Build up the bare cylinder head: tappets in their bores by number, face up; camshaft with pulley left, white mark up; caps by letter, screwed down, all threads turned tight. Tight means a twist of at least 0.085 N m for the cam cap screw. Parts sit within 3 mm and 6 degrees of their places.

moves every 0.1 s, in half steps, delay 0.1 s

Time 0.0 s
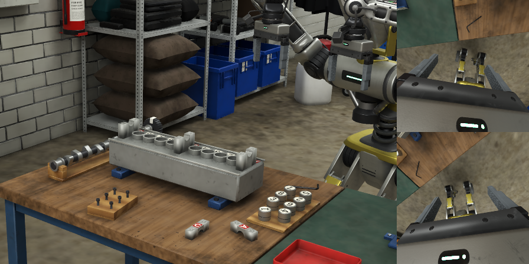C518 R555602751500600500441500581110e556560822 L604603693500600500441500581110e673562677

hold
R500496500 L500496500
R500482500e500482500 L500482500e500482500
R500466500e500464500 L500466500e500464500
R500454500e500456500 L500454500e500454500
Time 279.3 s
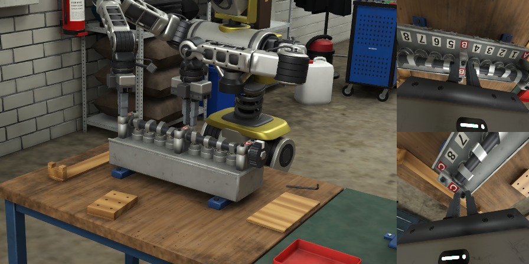C518 R445636712500600500552500415015e425559778 L495636695500600500590500456015e559585662

R500500500499394498500 L501500502500394500500
R500500500500396500500 L500500500500394500500
R500502500500396500500e493514501 L500500500500394500500
R500500500500394500500 L500500500500394500500
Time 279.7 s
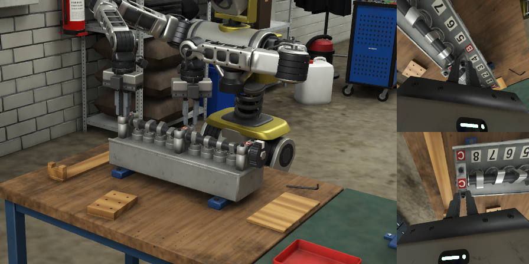C518 R445636712500600500594500467015e423563779 L495636695500600500597500523015e559583662

R500500500500394500500 L500500500500394500500e501488502
R500500500500394500500 L500500500500394500500
R499500498500394500500 L499500498500394500500
R500500500502396499500e494512500 L500500500500394500500
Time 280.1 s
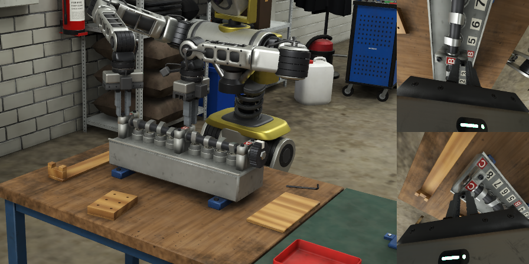C518 R445636712500600500590501544015e421567779 L495636695500600500552500585015e560581662

R500500500502396499500 L500500500500394500500
R500500500500394500500 L500500500500394500500e501488502
R500500500500394500500 L500500500500394500500
R500500500500394500500 L500500500500394500500
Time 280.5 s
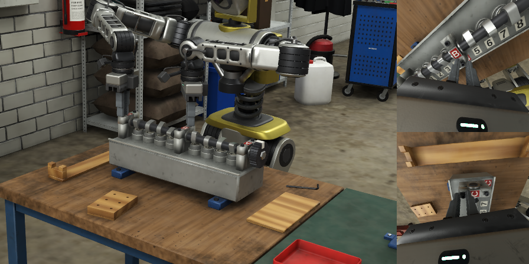C518 R445636712500600500533500594015e420570779 L495636695500600500476500597015e560580663

R500500500500394500500e496510501 L500500500500394500500
R500502500500394500500 L500500500501394502500
R500500500500396500500 L500500500500394500500e504484502
R500500500502396499500 L500500500500394500500
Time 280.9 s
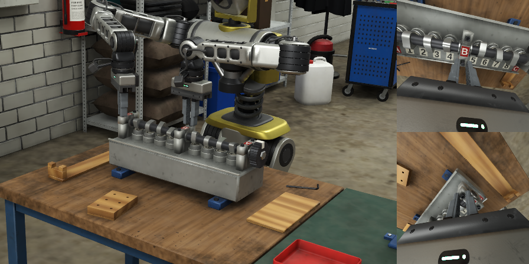C518 R445636712500600500448500586015e419573779 L495636695500600500410500543015e560577663

R500500500502394499500 L498498501500394500500
R500500500500394500500e498504501 L500500500500394500500
R500500500500394500500 L500500500500394500500
R501500502500394500500 L500500500500394500500
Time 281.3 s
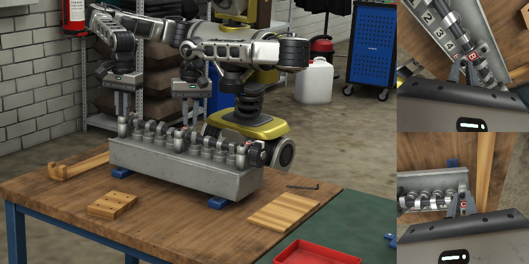C518 R445636712500600500406500533015e418575779 L495636695500600500403500475015e560576663

R500502500500402500500 L500500500500400500500e504486502
R500500500500438500500 L500500500500436500500
hold
hold
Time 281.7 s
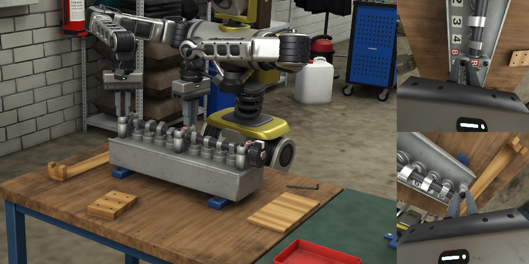C518 R445636712500600500403500477015e418577779 L495636695500600500432500426015e560573664

hold
R500500500500500500485 L500500500500500500485
hold
R499500498
hold
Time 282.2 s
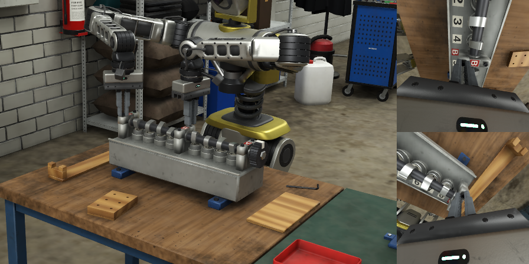C518 R445636712500600500403500477009e418577779 L495636695500600500432500426009e560573664

R499500498500526500500 L500500500500526500500
R499500498500570500500 L500500500500570500500
R499500498500600500500e503486500 L500500500500600500500
R499500498500612500500 L500500500500610500500
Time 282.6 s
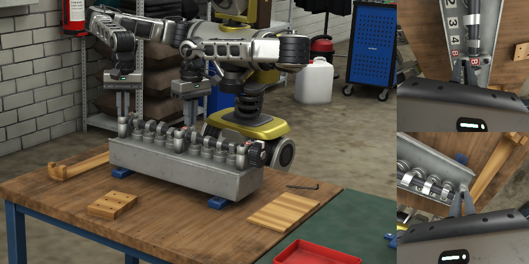C518 R445636712500600500400500500009e418577779 L495636695500600500417500444008e560574664

R499500498498614501500 L500500500500612500500e503508497
R499500498498614501500 L500500500500612500500
R499500498500614500500 L500500500500612500500
R499500498500614500500e504482499 L500500500500612500500e502508499
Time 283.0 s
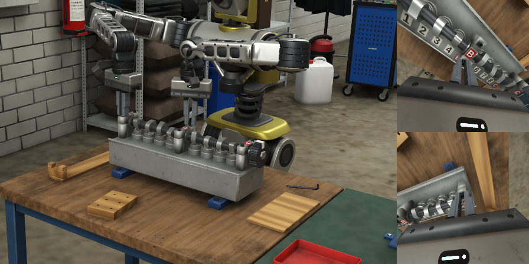C518 R445636712500600500432500574009e418574779 L495636695500600500403500523008e560577663

R499500498501614502500 L500500500500612500500
R499500498501612502500 L500500500500612500500
R497500500498612501500 L500500500500612500500
R497500500498612501500e506482500 L500500500500612500500e500506500
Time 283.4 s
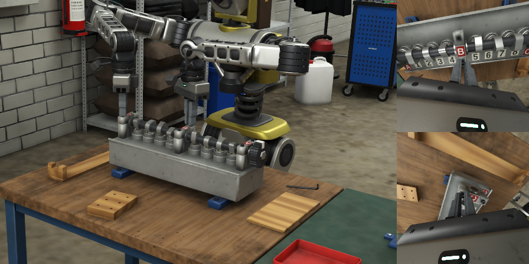C518 R445636712500600500520500598009e420571779 L495636695500600500461500592008e560580663

R497500500500612500500 L500500500500612500500
R497500500501612502500 L500500500500612500500
R497500500501614502500 L500500500500612500500e502506499
R497500500500614500500 L500500500500614500500
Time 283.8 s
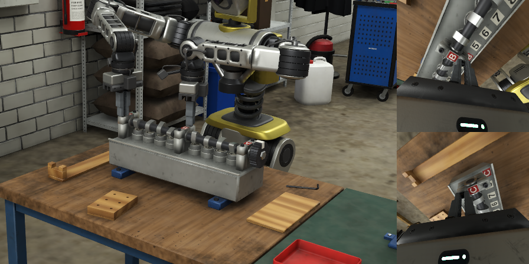C518 R445636712500600500580500560009e421568779 L495636695500600500532500595008e560581662

R498500501498612501500e510476499 L500500500500614500500
R498500501501612502500 L500500500500612500500
R498500501501612502500 L500500500500612500500
R498500501501612502500 L500500500499612498500e497502500
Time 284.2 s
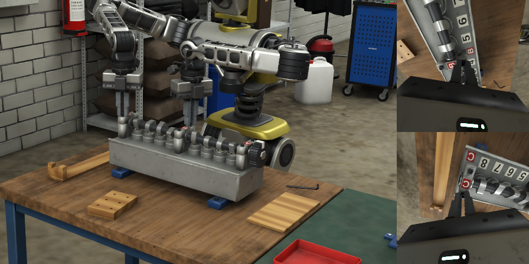C518 R445636712500600500596500470009e423563779 L495636695500600501596500530008e559584662

R498500501501612502500 L500500500500612500500
R498498501501612502500 L500500500500612500500
R500498500501612502500e517472496 L500500500500612500500
R500498500501614502500 L500500500500612500500
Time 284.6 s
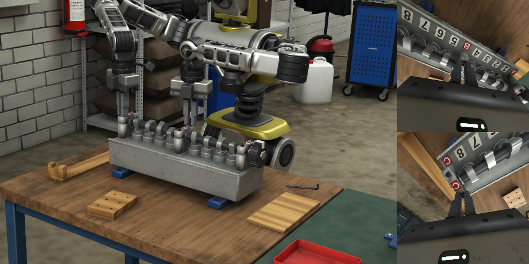C518 R445636712500600500552500414009e424560778 L495636695500600500591500458008e559584662

R500498500501614502500 L500500500500612500500e502504499
R500498500500612500500 L500500500500612500500
R500498500500612500500 L500500500500612500500
R500498500501612502500 L500500500500612500500e502504499
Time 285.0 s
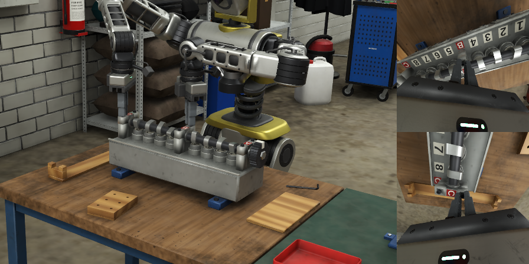C518 R445636712500600500471500404009e428555777 L495636695500600500530500405008e559586662

R499498498500588500510 L500498500500588500510
R499498498500542500506 L500498500500544500506
L500500500
R500502503501500502500
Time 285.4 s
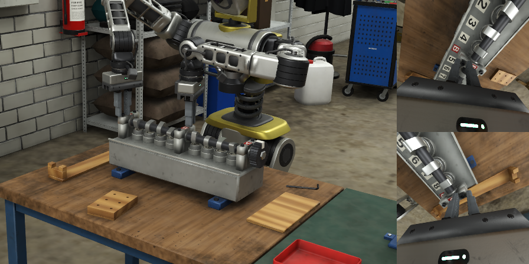C518 R445636712500600500421500438015e431551776 L495636695500600500470500405014e559587662

R501500502500474500500 L500500500500474500500
R500500500500430500500 L500500500500430500500
R500500500500400500500 L500500500500400500500e503490500
R500502500500390500500 L500500500500390500500
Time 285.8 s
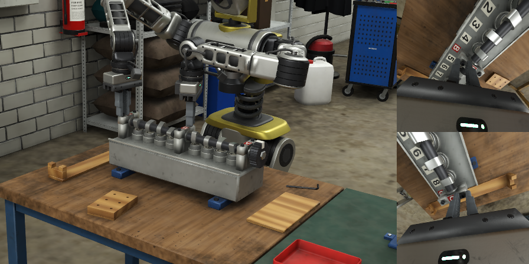C518 R445636712500600500438500422015e430552777 L495636695500600500493500400014e559587662

R500500500500388500500e485520504 L500500500500388500500
R500500500500388500500 L500500500500386500500
R500500500500388500500 L500500500500386500500
R500500500500386500500 L500500500500388500500e503490500
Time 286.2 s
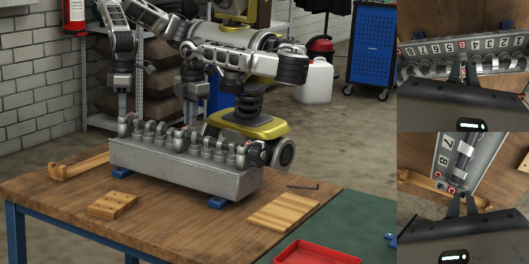C518 R445636712500600500516500401015e426557778 L495636695500600500569500428014e559585662

R500500500500386500500 L500500500500388500500
R500500500500388500500 L500500500500388500500
R500500500500388500500 L500500500500388500500
R500502500500388500500e493516501 L500500500500388500500e501488502
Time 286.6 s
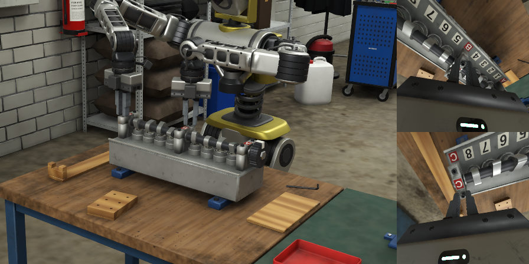C518 R445636712500600500584500446015e423563779 L495636695500600500600500502014e559584662

R500500500500388500500 L500500500500388500500
R500500500500388500500 L500500500500386500500
R500500500502388499500 L500500500500386500500
R500500500502388499500e494514500 L500500500500388500500e501488502
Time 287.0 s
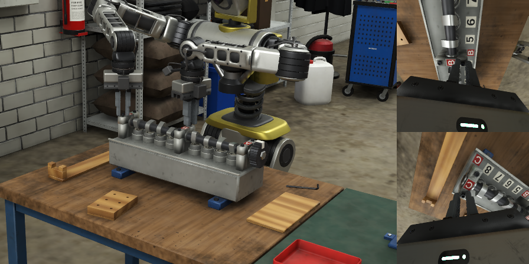C518 R445636712499600500597501526015e421567779 L495636695500600500565500576014e560582662

R500500500500388500500 L500500500500388500500
R500500500500388500500 L500498500500388500500
R500500500500388500500 L500500500500388500500e503490500
R500500500500388500500 L500500500501388502500
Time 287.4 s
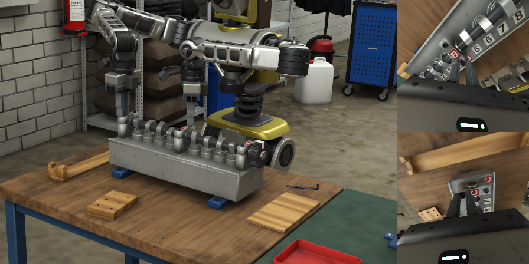C518 R445636712500600500546500589015e420570779 L495636695500600500487500599014e560580663

R500500500500388500500 L498500501501388502500
R500500500502386499500e497510500 L500500500500388500500e500488503
R500500500502386499500 L500500500500388500500
R502500499500388500500 L500500500500386500500
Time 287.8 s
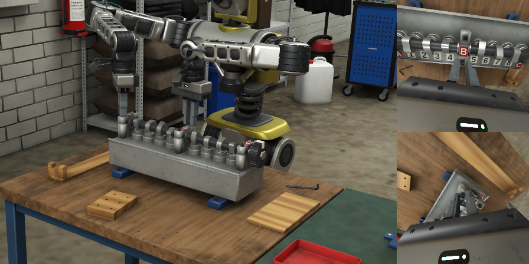C518 R445636712500600500465500594015e419573779 L495636695500600500418500557014e560578663

R500502500500388500500 L500500500500386500500e501488502
R500500500500388500500 L500500500500388500500
R500500500500388500500e499506498 L500500500500388500500
R500500500500388500500 L500500500501388502500
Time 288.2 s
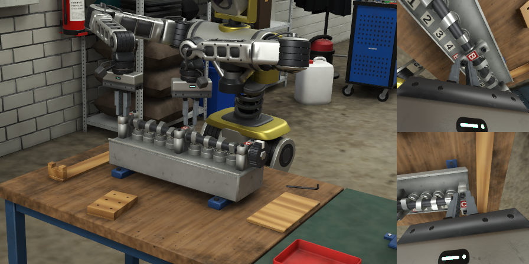C518 R445636712500600500407500537015e418576779 L495636695500600499403500477014e560575663

R500500500500412500500 L500500500501412502500
R500500500500456500500 L500500500500458500500
R500500500 L500500500
hold
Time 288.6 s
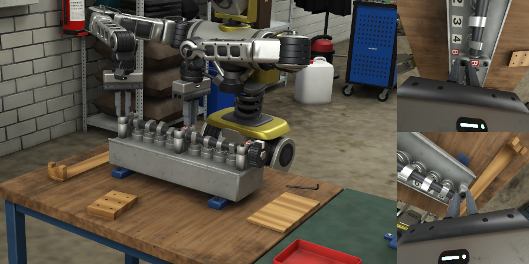C518 R445636712500600500403500477015e418577779 L495636695500600500433500426014e560574664

L500500500500500500500
hold
hold
R500500500500500500485 L500500500500500500486
hold
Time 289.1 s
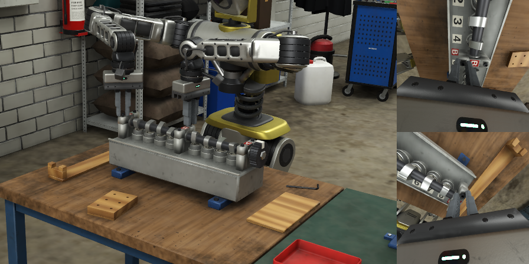C518 R445636712500600500403500477015e418577779 L495636695500600500433500426014e560574664

hold
hold
R500500500500526500500 L500500500500526500500
R500500500500570500500 L500500500500570500500e500500500
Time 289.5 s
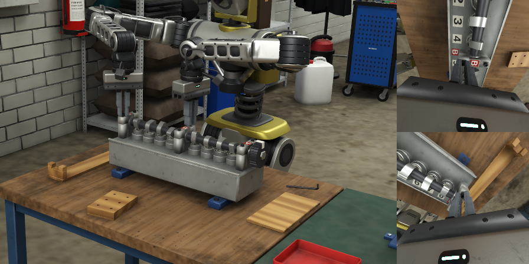C518 R445636712500600500403500477009e418577779 L495636695500600500433500426009e560574664

R500500500500600500500 L500500500500600500500
R500500500500610500500e503488500 L500500500500610500500
R500500500500612500500 L500500500500612500500
R500500500500612500500 L500500500500612500500
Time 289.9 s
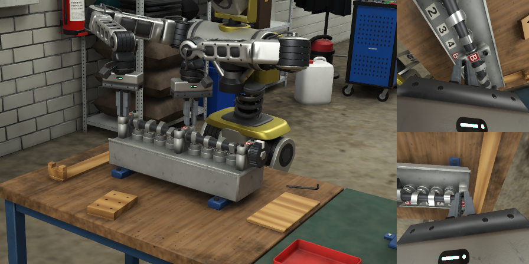C518 R445636712500600500408500540009e418576779 L495636695500600500402500481009e560576663

R500500500500612500500e506484500 L500500500500612500500e500508497
R500500500500612500500 L500500500500612500500
R500500500500612500500 L500500500500612500500
R500500500500612500500 L500500500500612500500e497506500
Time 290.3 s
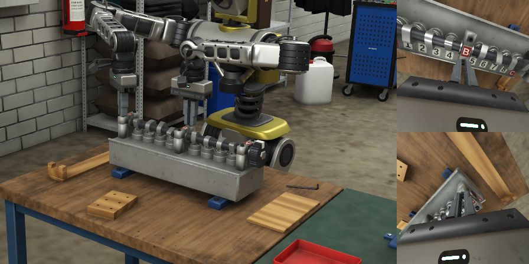C518 R445636712500600500478500598009e419573779 L495636695500600500427500568009e560579663

R500500500500612500500 L500500500500614500500
R499500498500614500500e507480499 L500500500500614500500
R499500498500614500500 L500500500500612500500
R499500498500612500500 L500500500500612500500
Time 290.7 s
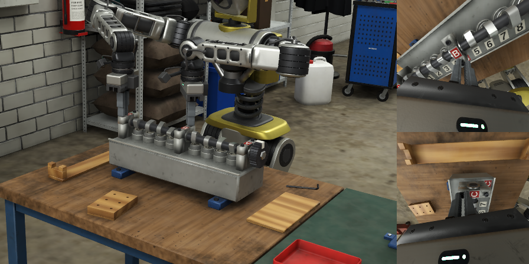C518 R445636712500600500549500587009e420570779 L495636695500600500491500600009e560580663

R499500498500612500500 L500500500500612500500e502504499
R499500498501612502500 L500500500500612500500
R499500498501612502500 L500500500500612500500
R499500498498612501500e510478499 L500498500500612500500
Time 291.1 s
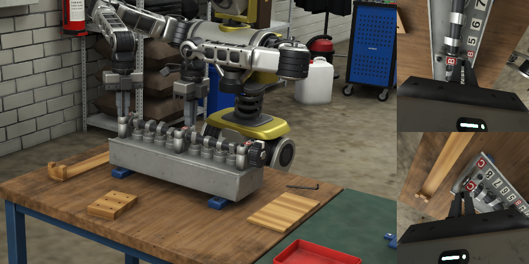C518 R445636712500600500597500522009e421567779 L495636695500600500568500574009e560582662

R499498498498612501500 L500498500500612500500
R499498498500612500500 L500498500500614500500e502504499
R499498498501614502500 L500498500500614500500
R497498500501614502500 L500498500500612500500
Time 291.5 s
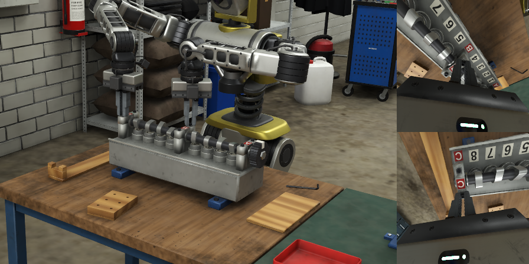C518 R445636712501600500582500443009e423563779 L495636695500600500600500499009e559584662

R497498500500612503500e516474497 L500498500500612500500e500502500
R497498500500612503500 L500498500500612500500
R497498500498612501500 L500498500500612500500
R497498500500612500500 L500498500500612500500
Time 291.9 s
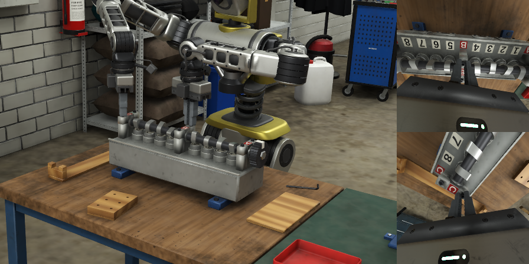C518 R445636712500600500502500400009e427557778 L495636695500600500558500419009e559586662

R497498500501612502500e523470493 L500498500500612500500e500502500
R497498500501612502500 L500498500500612500500
R497498500501588502510 L500498500500588500510
R497498500501544502507 L500498500500544500506
